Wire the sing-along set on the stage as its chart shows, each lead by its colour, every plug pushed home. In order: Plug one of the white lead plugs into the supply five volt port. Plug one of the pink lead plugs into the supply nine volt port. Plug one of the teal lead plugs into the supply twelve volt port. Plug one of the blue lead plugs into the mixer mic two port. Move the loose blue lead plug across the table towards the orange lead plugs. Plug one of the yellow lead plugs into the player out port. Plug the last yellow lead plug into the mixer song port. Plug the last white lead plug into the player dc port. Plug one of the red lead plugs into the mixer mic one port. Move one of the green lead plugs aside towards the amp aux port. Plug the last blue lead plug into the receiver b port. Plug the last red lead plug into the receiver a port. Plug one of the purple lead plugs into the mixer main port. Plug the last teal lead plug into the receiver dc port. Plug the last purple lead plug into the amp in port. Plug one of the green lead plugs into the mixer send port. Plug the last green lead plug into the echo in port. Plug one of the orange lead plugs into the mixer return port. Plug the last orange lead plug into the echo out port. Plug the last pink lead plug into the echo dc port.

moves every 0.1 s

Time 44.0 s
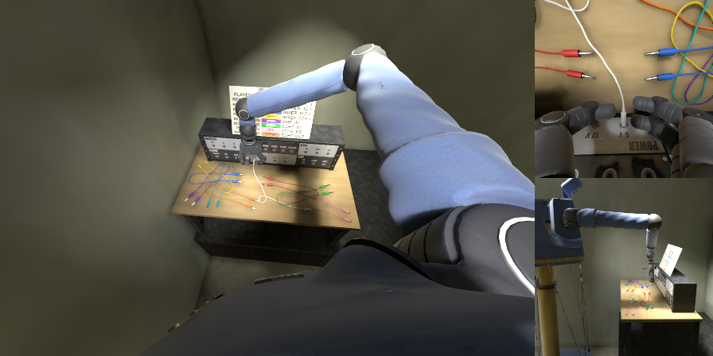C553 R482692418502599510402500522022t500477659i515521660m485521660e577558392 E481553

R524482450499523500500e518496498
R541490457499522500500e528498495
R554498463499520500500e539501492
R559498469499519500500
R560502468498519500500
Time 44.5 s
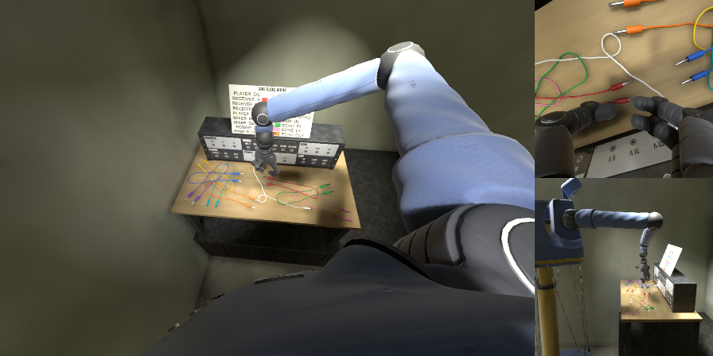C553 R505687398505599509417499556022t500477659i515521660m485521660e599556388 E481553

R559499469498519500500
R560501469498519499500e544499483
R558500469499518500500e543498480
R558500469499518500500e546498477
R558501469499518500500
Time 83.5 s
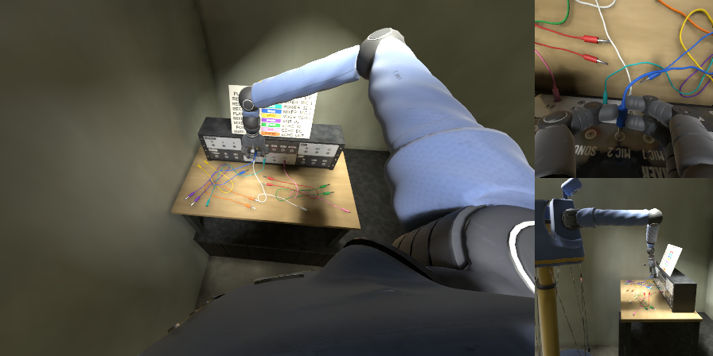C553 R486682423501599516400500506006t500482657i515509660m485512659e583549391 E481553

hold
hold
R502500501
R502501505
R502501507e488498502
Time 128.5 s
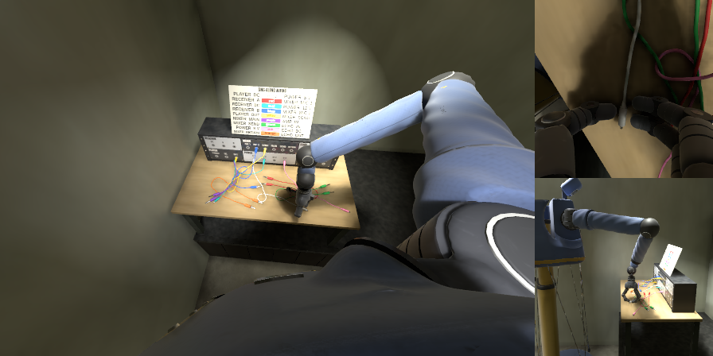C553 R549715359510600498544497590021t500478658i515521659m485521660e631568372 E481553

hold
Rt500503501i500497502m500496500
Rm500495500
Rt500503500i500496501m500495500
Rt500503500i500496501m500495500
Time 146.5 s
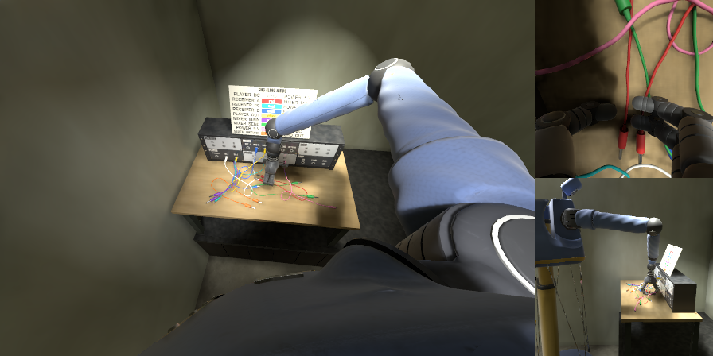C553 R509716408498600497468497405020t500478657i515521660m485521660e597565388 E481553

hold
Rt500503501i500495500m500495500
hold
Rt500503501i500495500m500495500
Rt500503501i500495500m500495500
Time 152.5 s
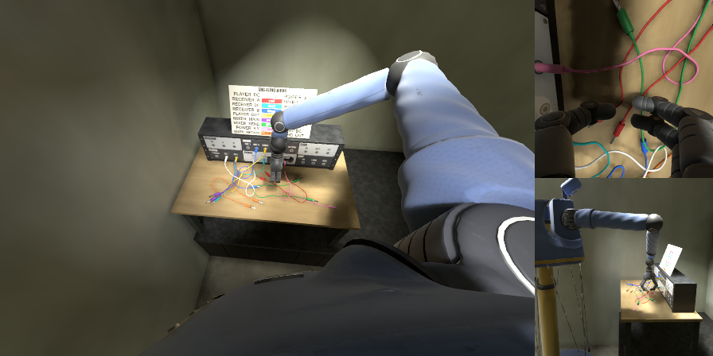C553 R513704404497600500496500400022t500477659i515521660m485522661e608560385 E481553

R481493496500495502500e481495507
R486495497500496502500e487496505
R492498497500498502500e488500504
R497498499
hold
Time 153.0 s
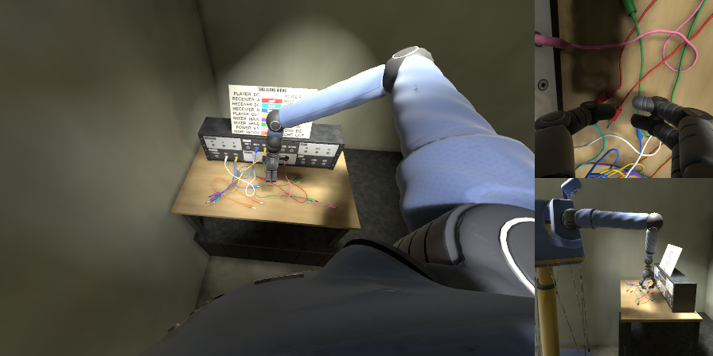C553 R507701403495600500500500400022t500477659i515521660m485522661e604558386 E481553

hold
hold
R495504501501504500500
R489509502503510500500
R482518504504517500500
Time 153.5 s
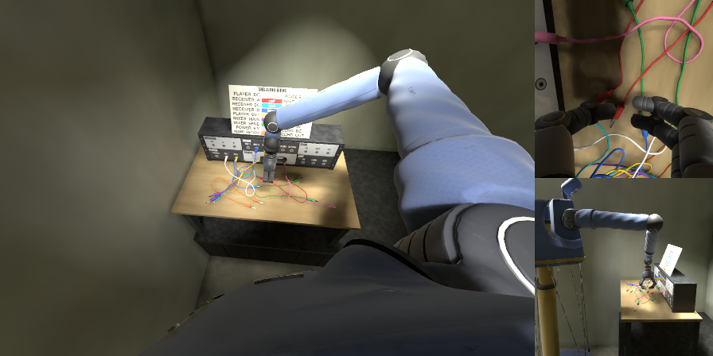C553 R503703404495600503490503401022t500477659i515521660m485522661e602560387 E481553

R479525505505520501500
R485527504504514500500
R495525501502507500500
R499517500
R502509500
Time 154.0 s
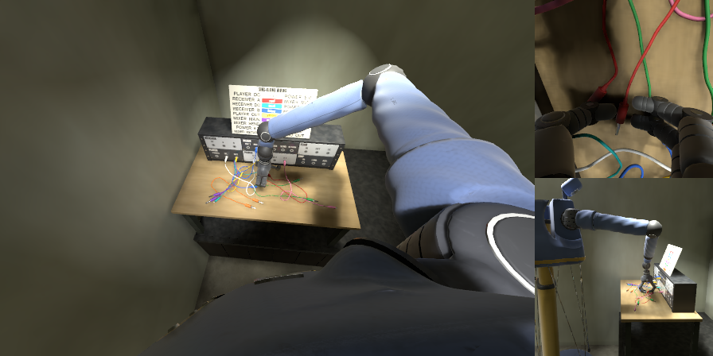C553 R498714406496600509473507404021t500478658i515521660m485521660e595569388 E481553

Rt500500501e492501502
Rm500500499
hold
hold
hold
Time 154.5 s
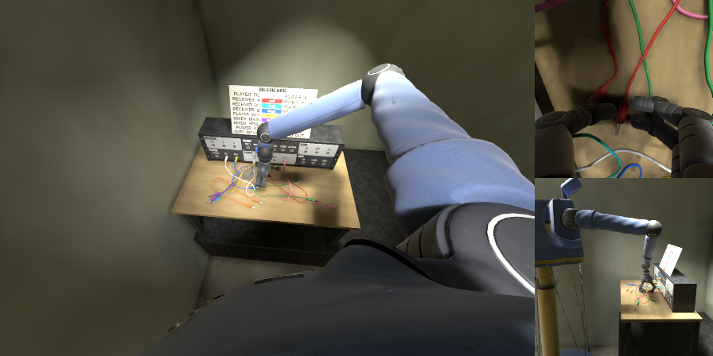C553 R498714407496599510473509404020t500478658i515521660m485521659e594569389 E481553

R503505498499510501500t500502501i500498500m500498501
R504505498499518501500t500505501i500495500m500496501
R505505498498514500500i500495500m500496500
Rt500504500i500495500m500495500
Rt500499500i500495500m500495500
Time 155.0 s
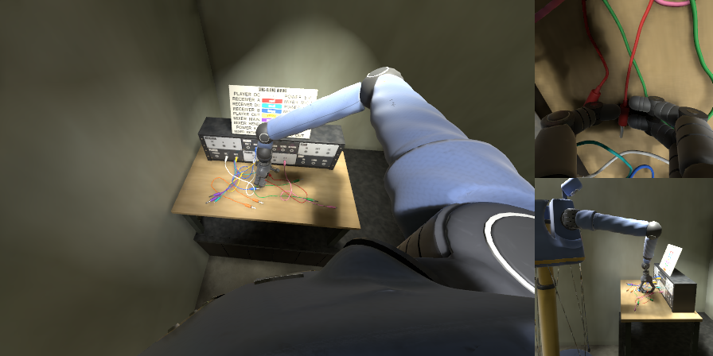C553 R498715406498599510457508410010t500483658i515516659m485516660e594571388 E481553

Rm500495500
Rt500498500i500496501m500501500
Ri500496501
Ri500496501
Ri500496501
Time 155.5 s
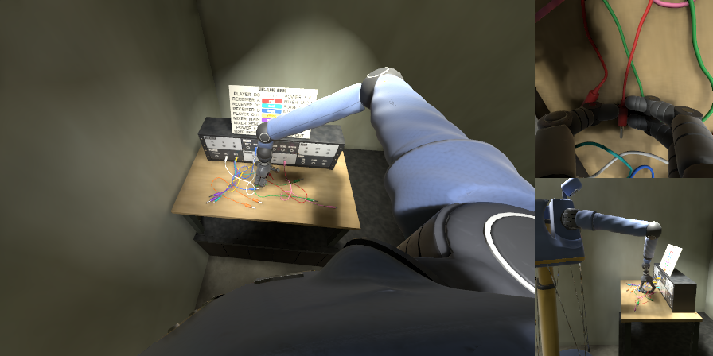C553 R498715406498600509456507410010t500481658i515511660m485516660e594571388 E481553

Rt500505498i500498499m500496498
Rt500513494i500493496m500490495
Rt500519489i500487492m500484492
Rt500520488i500485491m500483491
Ri500484491
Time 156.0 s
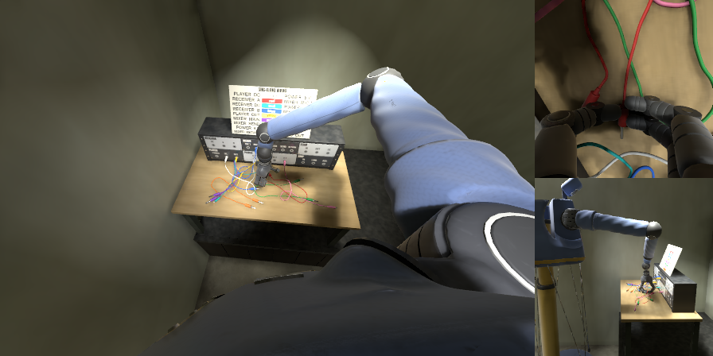C553 R498715406498600509456507410004t500485657i515510659m485514659e594571388 E481553

Rm500483491
R503501499
R503495497501501500500
R503488494501503500500
R502476489501506500500e495485503
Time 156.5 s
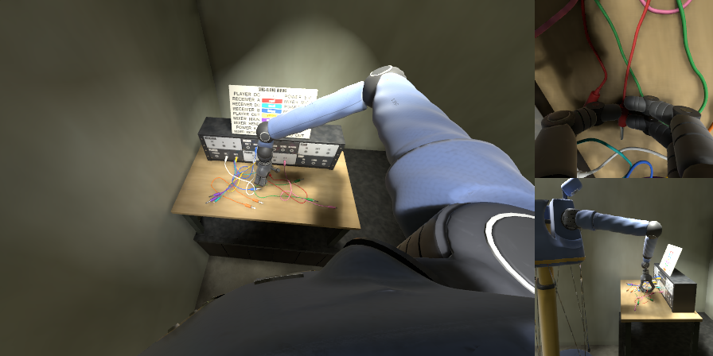C553 R499713405498600510455508411004t500485658i515509659m485514660e595570388 E481553

R500467483501510499500
R496458478501519498500
R491455477502528497500
R485455485502534496500e462480511
R479458494501537496500e450478511
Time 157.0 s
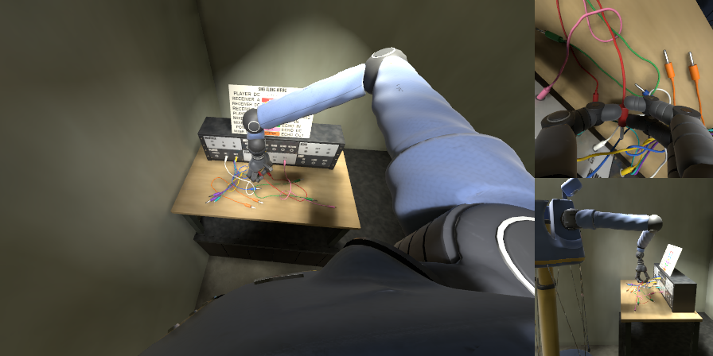C553 R495691396505599513424512436004t500485658i515509659m485514660e590560390 E481553

R473463503501538495500e435463513
R468467509501538495500
R463477519500535494500e414449505
R462487529499531495500e411450500
R468494539500524496500e425468497
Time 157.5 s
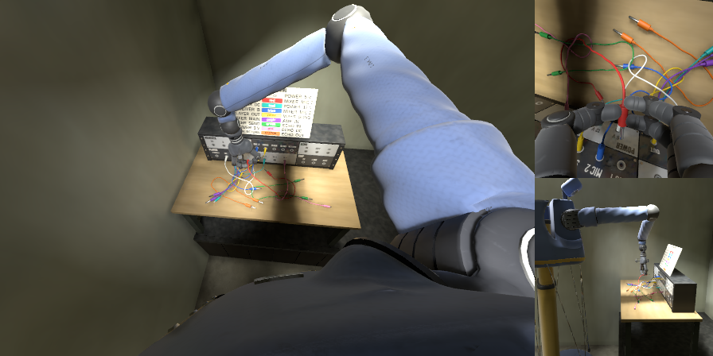C553 R476676405521598504402521498004t500485658i515509659m485514660e558539393 E481553

R481503538500515498500e455499498
R496511533500507500500e474511499
R504511527e485512500
R505509517e489511500
R503505510e487505499
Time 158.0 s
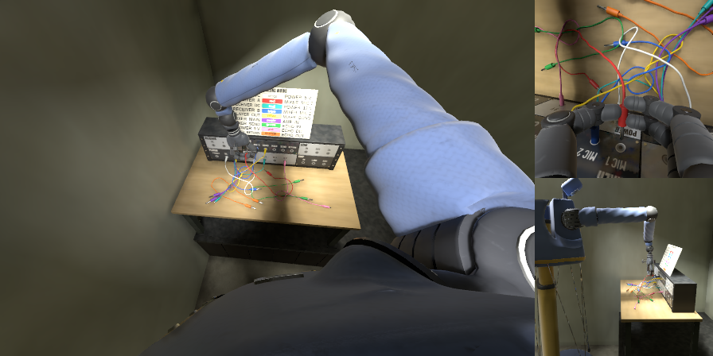C553 R474681419522597502403522508004t500485658i515509659m485514660e548541393 E481553

Re487503499
hold
hold
R502502500
hold
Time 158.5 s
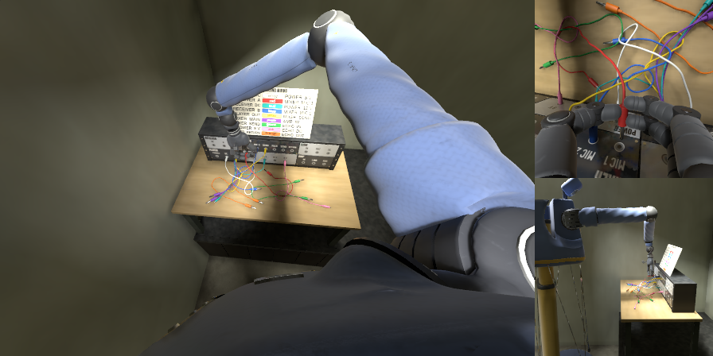C553 R474681420522597502403522507004t500485658i515509659m485514660e548541393 E481553

R502500500500501500500
R503501503499501500500
R504502507498501501500
R504502508499501501500
R503501507
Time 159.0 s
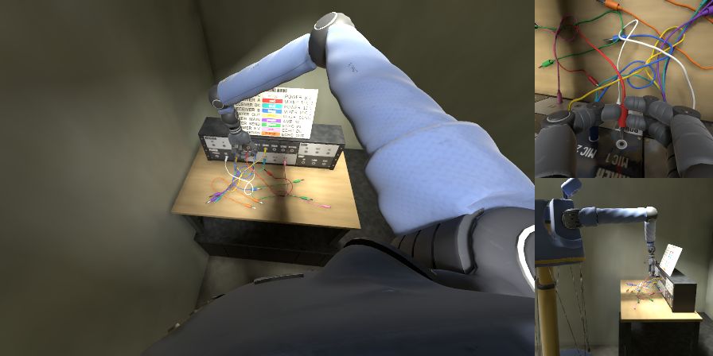C553 R475682423522598500403521509004t500485658i515509659m485514660e548542393 E481553

R502500506
R502500506
R502500507
R502500508
R503500509t500520487i500484491m500482490
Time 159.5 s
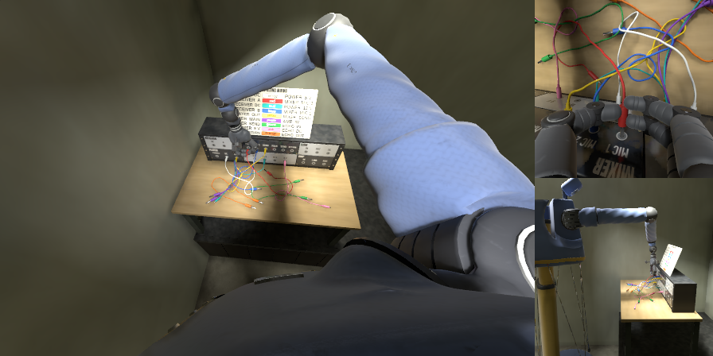C553 R475681427522598501403521509004t500485658i515509659m485514660e548542393 E481553

R503500508
hold
hold
hold
R502500502
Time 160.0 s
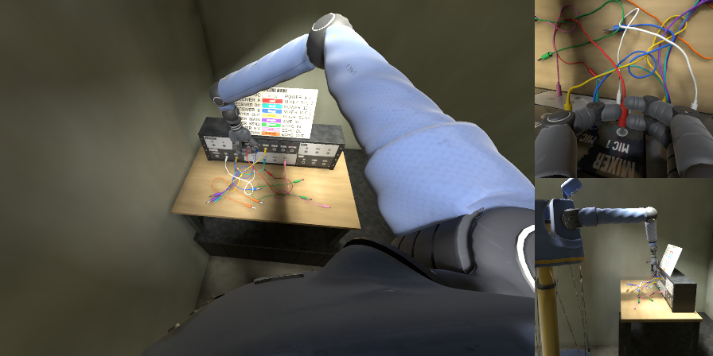C553 R475681428522598501403521508004t500485658i515509659m485514660e547543393 E481553

R503500506
R503500510
R503500512
R504500514
R504500512
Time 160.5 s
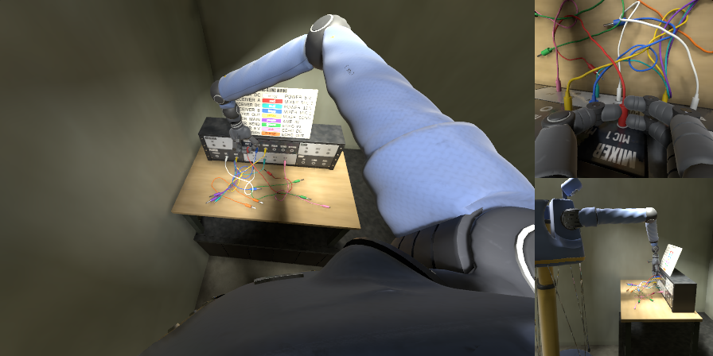C553 R476681432522598500403521509004t500485658i515509659m485514660e546543394 E481553

R503500510
hold
hold
R503500504m500482490
R503500500t500514491i500490494m500488493
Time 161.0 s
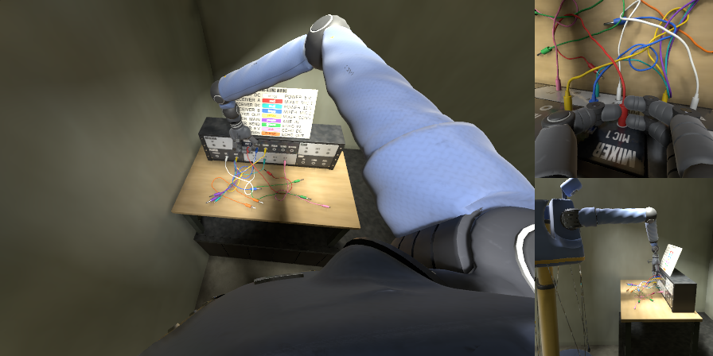C553 R476681433522598501403521508004t500485658i515509659m485514660e546543394 E481553

R503501500t500502497i500502498m500499497
R503501500t500493501i500511501m500506500
Rt500492502i500512502m500507500
R501498499t500492502i500510502m500507500
R499491496t500497500i500504500e488492498
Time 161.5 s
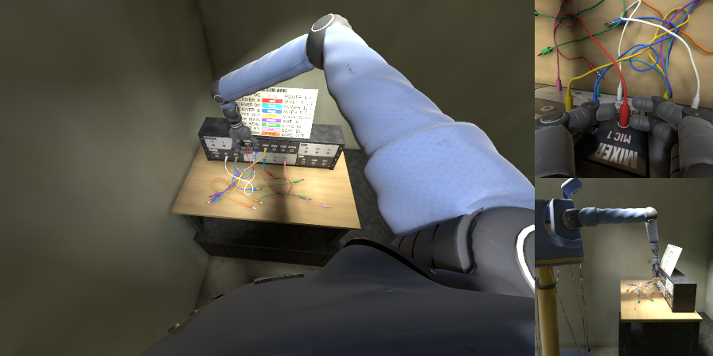C553 R476681432522598501403521508020t500478659i515520660m485520660e547543393 E481553

R497482490500500502500i500501500m500504500e497488499
R498476473500500507500m500501500e522484500
R503476457501501513500m500499500e547483500
R519483452501508514500m500498500e560487498
R533489456501515513500e565496496
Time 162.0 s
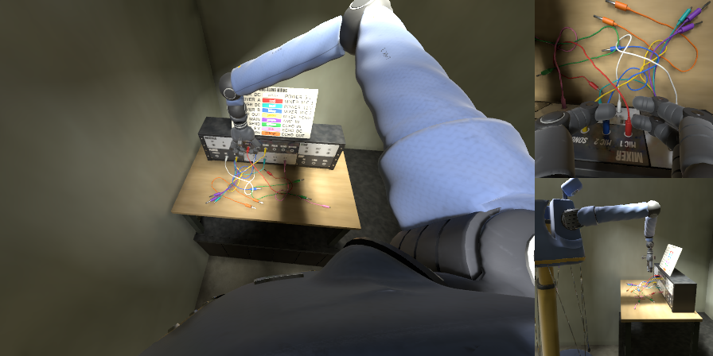C553 R479670415506600503401505516022t500477658i515522660m485522660e567534393 E481553

R548499467500523509500e566504493
R558505478500529504500
R563508484499533501500
R565508485499534500500e552510487
R566510486499533500500e552509484
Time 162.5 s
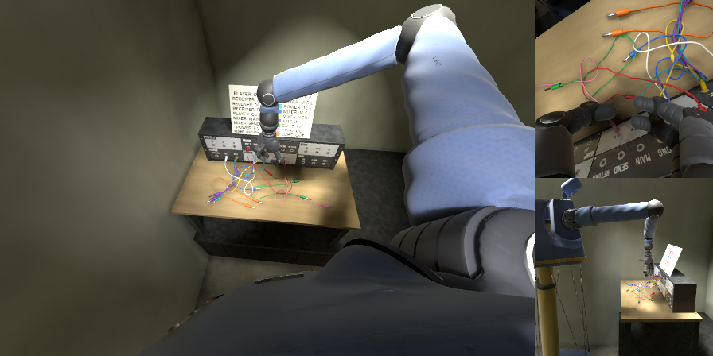C553 R508672404501600503424499565022t500477658i515522660m485521660e602538386 E481553

R566512487499532500500e550511482
R564519490499530500500e547516481
R562526494499528500500e541518481
R556533500500524499500e532520484
R548535504500520500500e523519487
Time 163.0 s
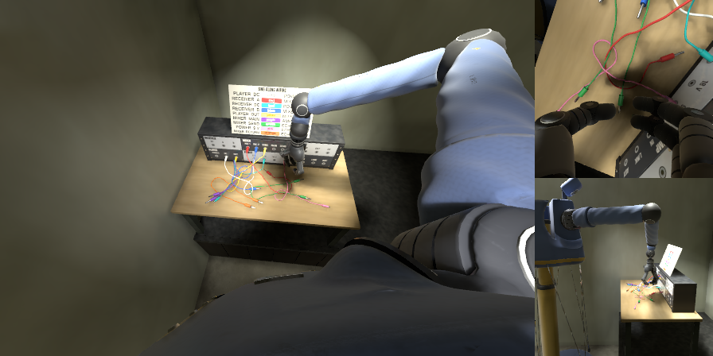C553 R539684401502600501465500594022t500477658i515522660m485521660e629546374 E481553

R537533505500515500500e514515492
R529529505500511500500
R519519503500507500500
R513513501
R506505501501501500500
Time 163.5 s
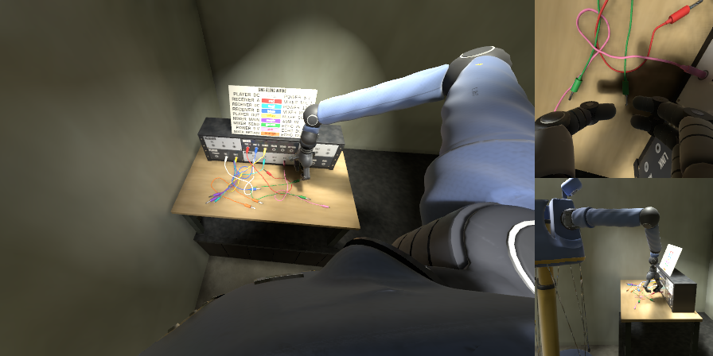C553 R550696403502600500480500598022t500477658i515522660m485521660e636553370 E481553

hold
hold
hold
hold
hold
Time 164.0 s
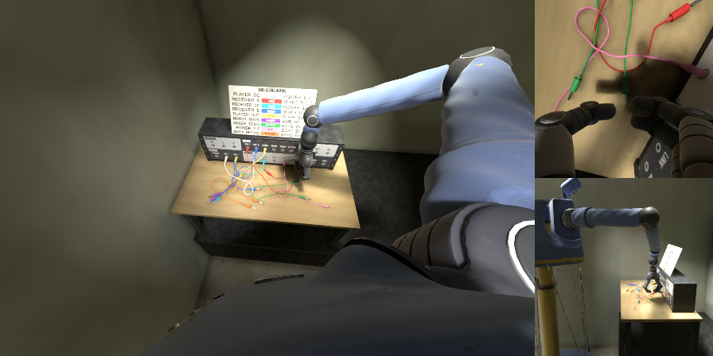C553 R550696403502600501480500598022t500477658i515522660m485521660e637553370 E481553

R500501500
hold
hold
hold
R498508498500498500500e494509504
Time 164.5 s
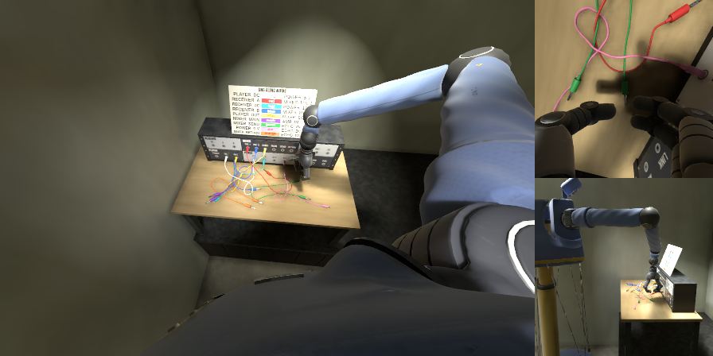C553 R550696403502600501480500598022t500477658i515522660m485521660e636553370 E481553

R493518497501495500500e492520505
R489531496501493500500
R487538497502492501500
R490537498502494501500
R496530498
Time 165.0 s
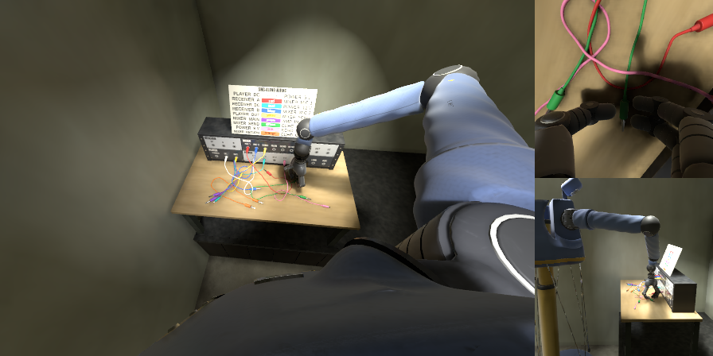C553 R544712402502600503469498595022t500477658i515522660m485521660e631564373 E481553

R500518499
R502510499e492504504
R502504500e493499504
hold
R502503500500499500500t500500501
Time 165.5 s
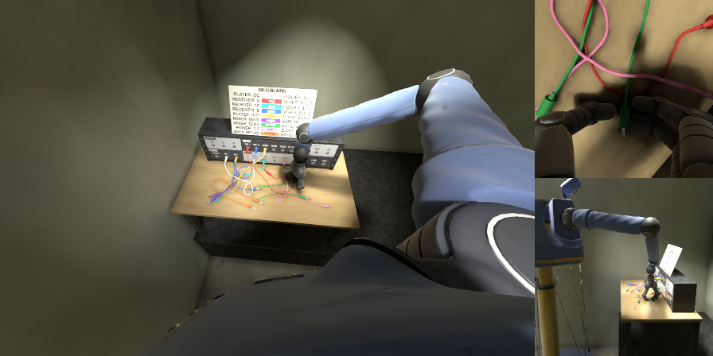C553 R544716402502600503469498595021t500477658i515521660m485521660e629567374 E481553

Ri500499500
Rt500501500m500499500
Rt500505498i500496498m500496498
Rt500512495i500490496m500490496
Rt500517491i500485493m500485493
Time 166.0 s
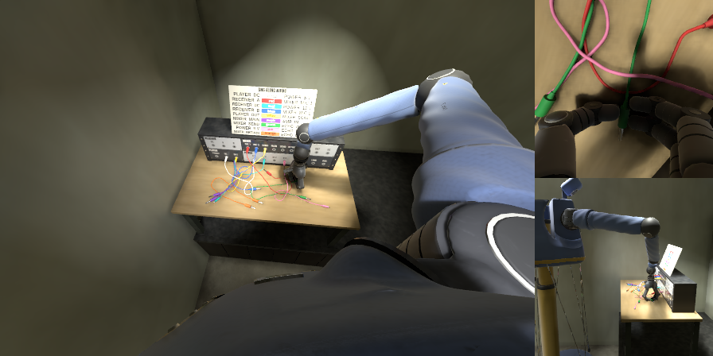C553 R544716402502600503468498595008t500485655i515515657m485516657e629567374 E481553

Rt500516492i500486494m500486494
Rt500514493i500487495m500486494
R501500499t500515492
Rt500516491i500486494m500485493
Rm500484493
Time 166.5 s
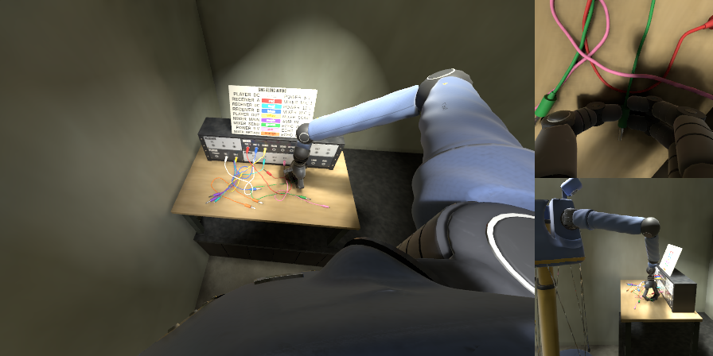C553 R544716402502600503468498595005t500486656i515513658m485515658e629567374 E481553

Rt500517490i500485492
R502501500
R505498499i500485492m500483491
R510494499
R518490498500502500500
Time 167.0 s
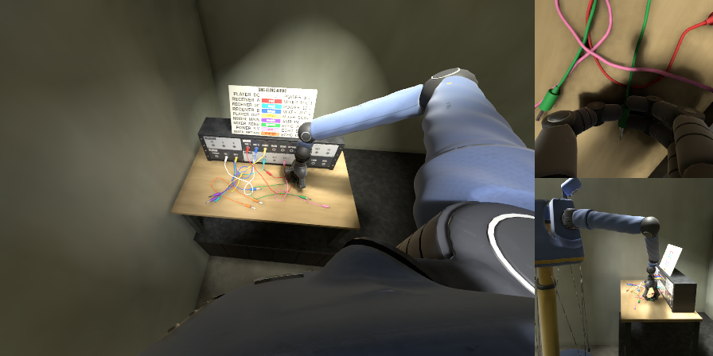C553 R547714402502600503468498595005t500486657i515513659m485515659e631566372 E481553

R527489496500503500500
R535492494500505500500
R540496493499507500500e525494483
R542499493499508500500e525494482
R542500493499508500500e524495481
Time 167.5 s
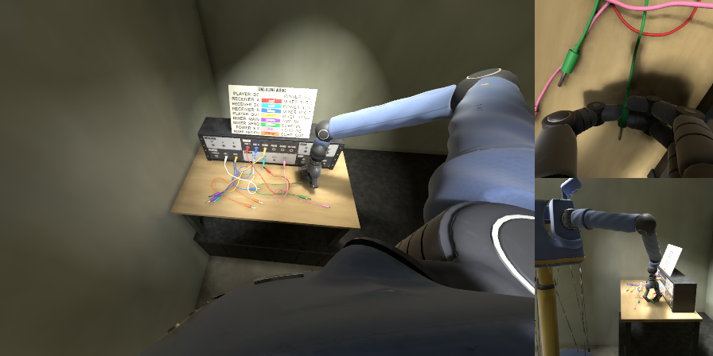C553 R566710399502600502479498598005t500486657i515513659m485515659e645562363 E481553

R543500493499509500500e525496479
R543500493499509500500e524495479
R543502493499508499500
R543503493499507499500
R539506494500505500500
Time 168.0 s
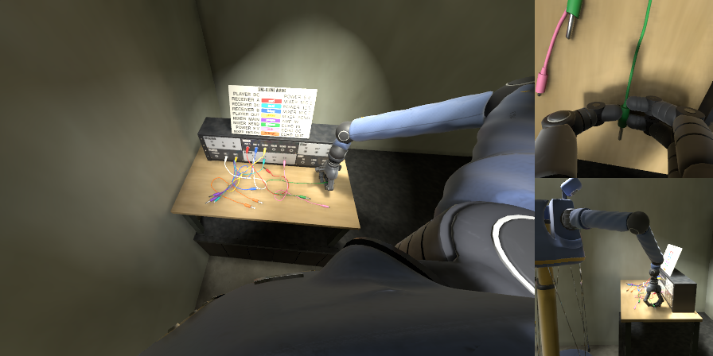C553 R587711395503600500494500600005t500486657i515513659m485515659e659561350 E481553

R536507495500503500500
R529507497
R523507498
R516506498
R511505498
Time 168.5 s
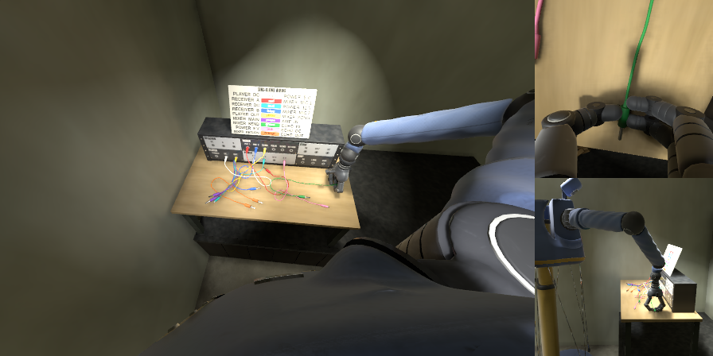C553 R599713394503600500495500600005t500486657i515513659m485515659e666562342 E481553

R506503499
hold
hold
R501503499i500485492m500483491
R501506499t500512493i500490495m500488494e496499505
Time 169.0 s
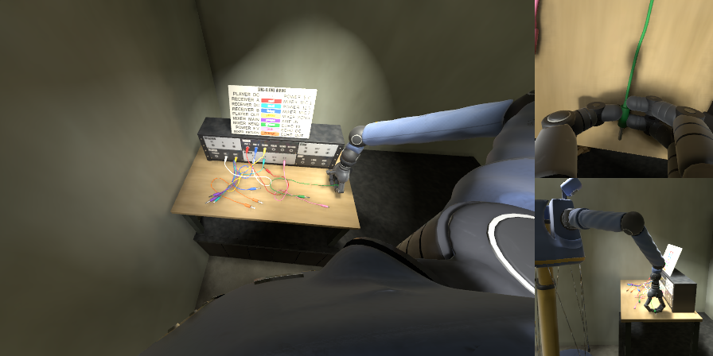C553 R600714394503600500495500600005t500486657i515513659m485515659e666562341 E481553

Rt500500499i500500499m500498498e496499505
Rt500492502i500507501m500506500
Rt500491502i500508500m500507500
Rt500492502i500508501m500507501
Rt500497501i500503501m500503501
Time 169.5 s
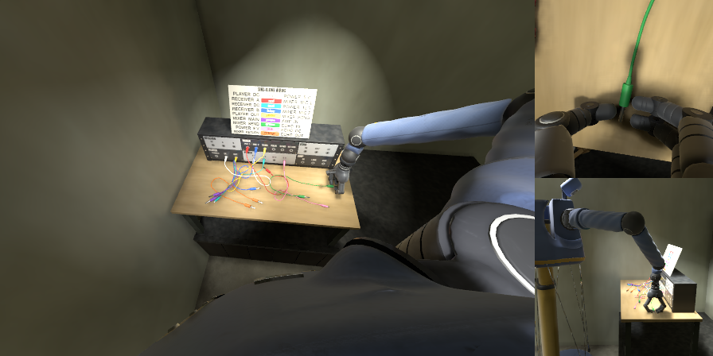C553 R600715394503600500495500600022t500477659i515521660m485522660e666561342 E481553

hold
Rm500499500
Rt500501500
hold
hold
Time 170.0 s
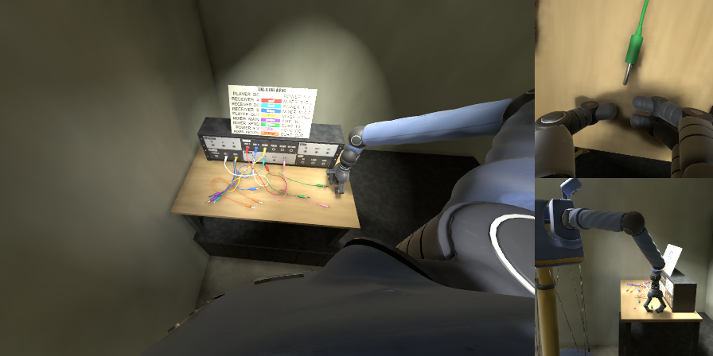C553 R600715394503600500495500600021t500478659i515521660m485521660e666561342 E481553

hold
hold
R502502499
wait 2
R501503500
hold
R501501499
R501492499
R501480499
